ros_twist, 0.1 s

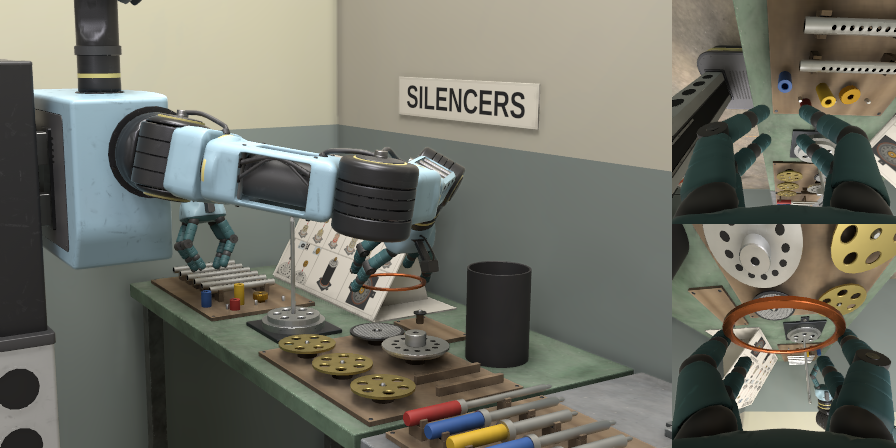R 468 -122 143, 6 63 -77, -100 9 1, 108, tips 18 -62 131, 19 62 131, -19 47 135, -19 -47 135. L 336 297 91, 0 -28 -96, 100 1 -1, 29, tips 19 23 131, 19 -23 131, -19 -23 131, -19 22 131. Base. Camera -359 -1374 502, 50 85 -18, 86 -51 0

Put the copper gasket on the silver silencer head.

right_twist: {linear: {x: -0.037, y: 0.225, z: 0.135}, angular: {x: 0.00, y: 0.00, z: 0.00}}
right_gripper: {position: 0.093}
right_thumb: {thumb_x: 0.000, thumb_y: 0.000, thumb_z: 0.000}
right_index: {index_x: 0.000, index_y: 0.000, index_z: 0.000}
right_middle: {middle_x: 0.000, middle_y: 0.000, middle_z: 0.000}
right_ring: {ring_x: 0.000, ring_y: 0.000, ring_z: 0.000}
left_twist: {linear: {x: -0.001, y: 0.004, z: -0.001}, angular: {x: 0.00, y: 0.00, z: 0.00}}
left_gripper: {position: 0.029}
left_thumb: {thumb_x: 0.000, thumb_y: 0.000, thumb_z: 0.000}
left_index: {index_x: 0.000, index_y: 0.000, index_z: 0.000}
left_middle: {middle_x: 0.000, middle_y: 0.000, middle_z: 0.000}
left_ring: {ring_x: 0.000, ring_y: 0.000, ring_z: 0.000}
cmd_vel: {linear: {x: 0.000, y: 0.000}, angular: {z: 0.00}}
